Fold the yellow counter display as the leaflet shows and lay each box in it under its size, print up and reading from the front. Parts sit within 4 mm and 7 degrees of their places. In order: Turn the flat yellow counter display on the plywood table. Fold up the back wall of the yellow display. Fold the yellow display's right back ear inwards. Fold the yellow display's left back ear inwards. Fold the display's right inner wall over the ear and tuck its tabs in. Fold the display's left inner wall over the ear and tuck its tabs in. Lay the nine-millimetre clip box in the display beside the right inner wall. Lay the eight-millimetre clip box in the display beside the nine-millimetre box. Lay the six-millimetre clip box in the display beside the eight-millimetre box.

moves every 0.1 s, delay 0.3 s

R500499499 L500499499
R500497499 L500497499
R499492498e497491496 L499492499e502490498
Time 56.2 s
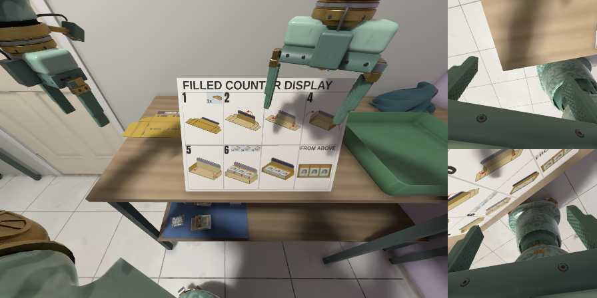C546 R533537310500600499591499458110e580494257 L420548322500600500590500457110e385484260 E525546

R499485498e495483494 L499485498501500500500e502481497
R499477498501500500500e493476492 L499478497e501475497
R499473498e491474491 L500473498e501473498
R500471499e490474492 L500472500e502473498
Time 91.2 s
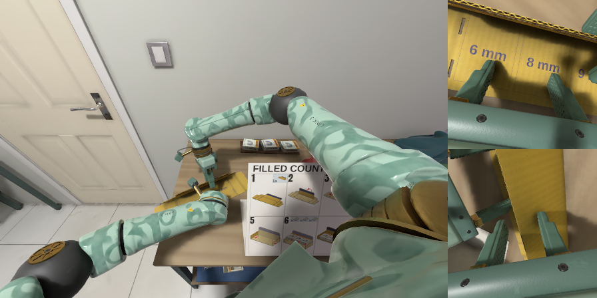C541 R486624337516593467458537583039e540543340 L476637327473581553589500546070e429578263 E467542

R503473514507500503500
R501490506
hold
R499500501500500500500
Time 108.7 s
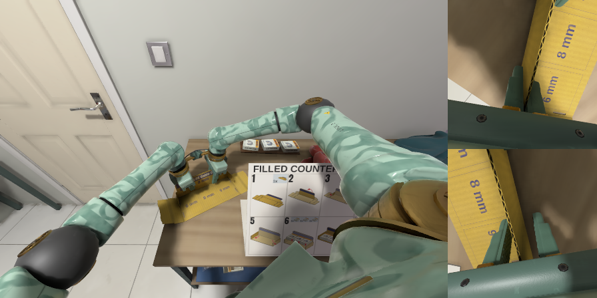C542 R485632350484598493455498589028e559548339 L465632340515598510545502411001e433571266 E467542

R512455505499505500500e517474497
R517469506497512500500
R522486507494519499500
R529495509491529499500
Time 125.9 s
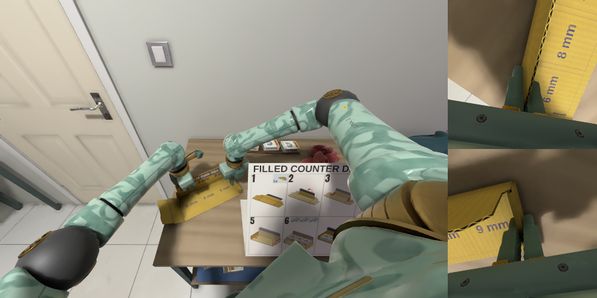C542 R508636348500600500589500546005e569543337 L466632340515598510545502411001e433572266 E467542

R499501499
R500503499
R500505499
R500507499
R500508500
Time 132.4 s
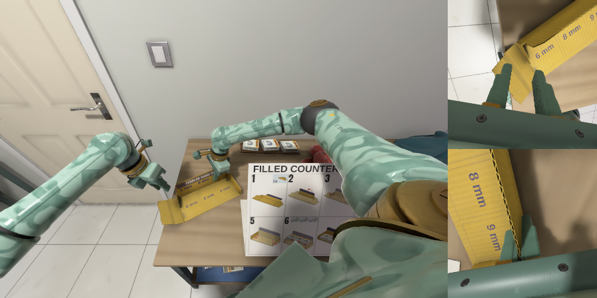C542 R487632351483598493454498589001e561550338 L443612322530594513594472482028e396572246 E467542

L481520486496480488500
L487528492497486490500
L491531496498490492500
L495522498499494496500
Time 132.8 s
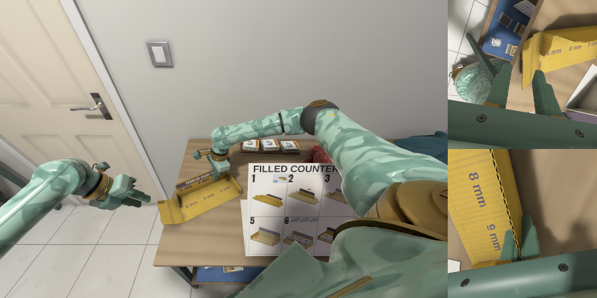C542 R488632351483598493454498589001e562550338 L431617313545587521583450527028e388578230 E467542

L499508499
hold
hold
L507509498
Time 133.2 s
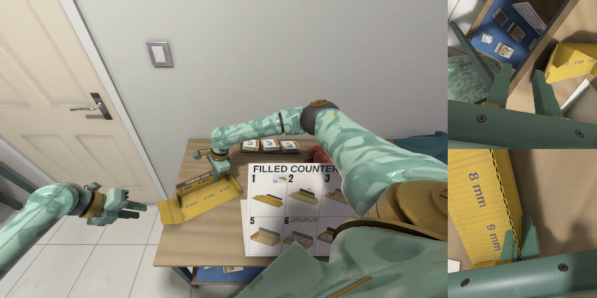C542 R488632351483598493454498589001e562550338 L428627311550583525574444538028e389582226 E467542

L514517497500500502500
L520517499499500502500
L522510503499500502500
L522503506499500502500
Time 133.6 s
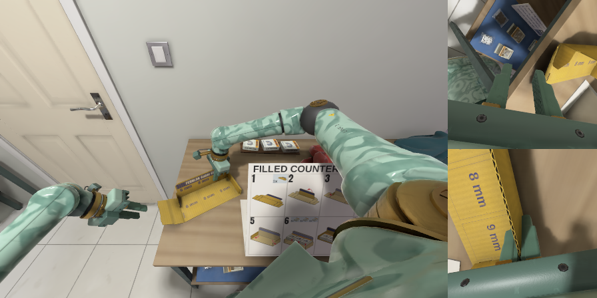C542 R487632351483598493454498589001e562550338 L429630311549583525574445538028e390584225 E467542

L520495507499500503500
L518487507
L518482507499500502500
L520483508
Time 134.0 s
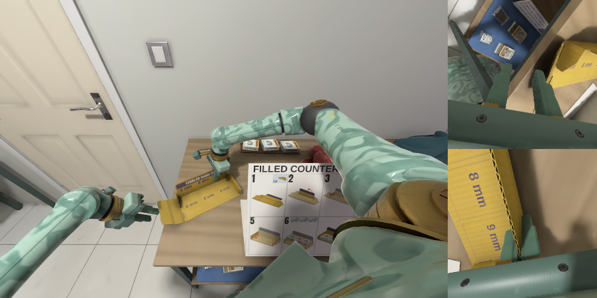C542 R487632351483598493454498589001e561550338 L437633312547585524575447539028e393586228 E467542

L523486510
L522493509
L520499508
L517504507
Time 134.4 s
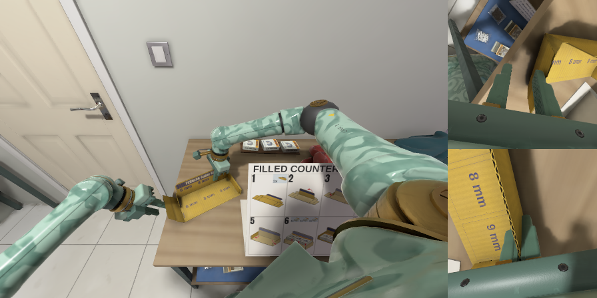C542 R487632351483598493454498589001e562550338 L446627316544587523577450540028e396583236 E467542

L516507507
L514509507499500502500
L512511505498500504500
L508510503496500508500
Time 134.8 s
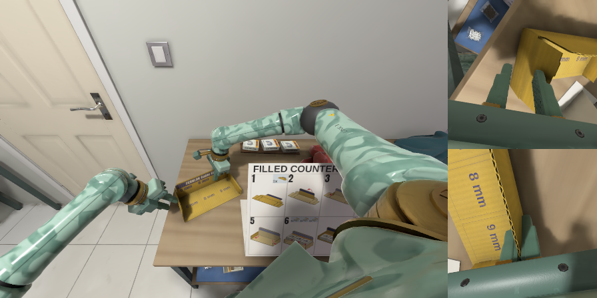C542 R488632351483598493454498589001e561550338 L454627319545587523577450539028e400584241 E467542

L506509502494501511500
L504509501492501515500
L502510500491500517500
L499510499491500518500
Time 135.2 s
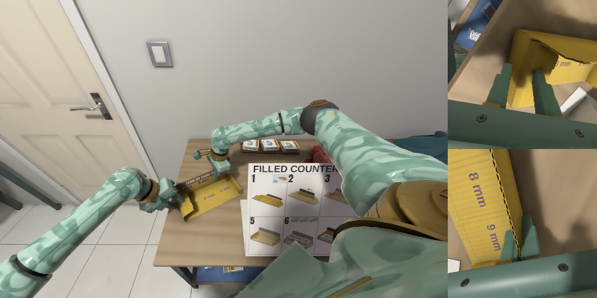C542 R488632351484598493454498589001e561550338 L457631321537591519581458541028e405582247 E467542

L497509498491500518500
L496508497492500516500
L496506497494500512500
L497503498496500507500
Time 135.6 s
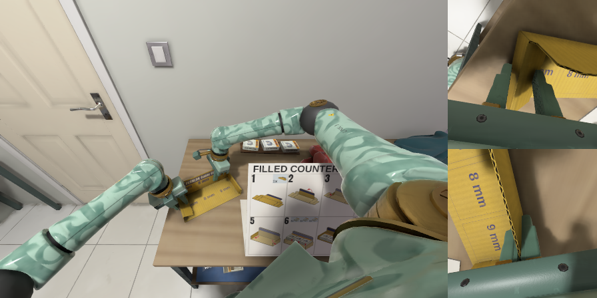C542 R487632351484598493454498589001e561550338 L458635322514599508588484545028e413577256 E467542

hold
hold
L500500499500500500471
hold
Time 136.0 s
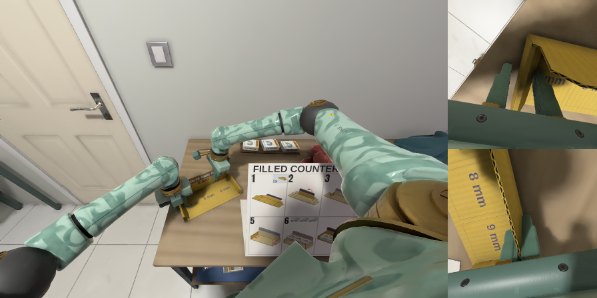C542 R487632351483598493454498589001e561550338 L457637321500600500589500546029e418575260 E467542

L500500498
hold
hold
hold
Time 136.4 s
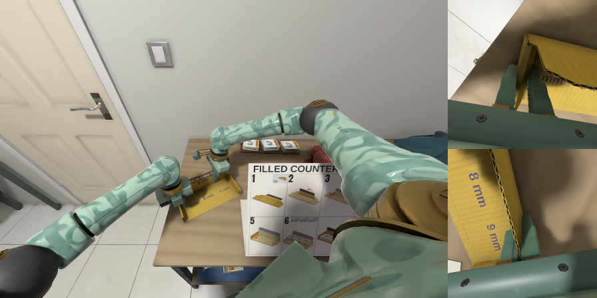C542 R487632351483598493454498589001e561550338 L456636321500600500589500546006e417574260 E467542

hold
L501500499500500499507
L501501499
L501503499
L501505499
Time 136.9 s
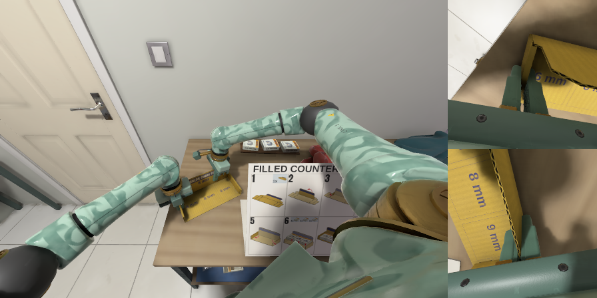C542 R487632351483598493454498589001e561550338 L456636321500600500589500546006e417574260 E467542

L501507499
L501509499500500500507
L501509499
L501508499500500500507
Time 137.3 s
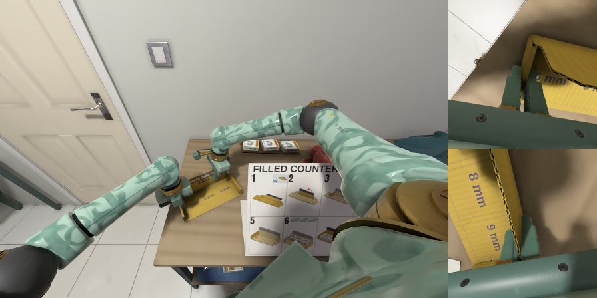C541 R487632351484598493454498589001e561550338 L456637321500600500589500546006e418575260 E467542

hold
hold
hold
R500499501500500500540 L501506499500500499521
